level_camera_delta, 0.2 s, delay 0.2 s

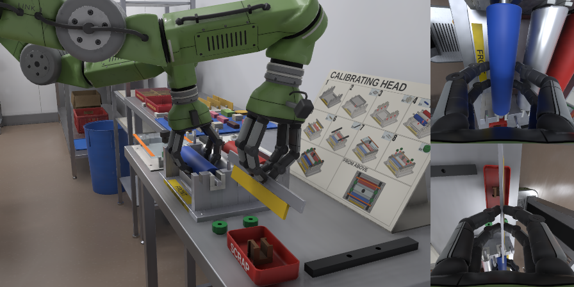R 77 243 690, -20 98 -7, -91 -21 -36, 0, tips 18 -7 146, 18 7 145, -18 7 146, -18 -7 146. L -41 317 963, 16 98 7, 91 -17 37, 36, tips 19 26 146, 18 -26 146, -18 -26 146, -18 26 145. Base. Camera 381, 0 27 96, 100 0 0

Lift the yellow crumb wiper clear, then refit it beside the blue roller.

R499496502t500525485i500465476m500464476r500536475 L499501500500500500485t500466485i498549470m498549471r498452471 B500500500
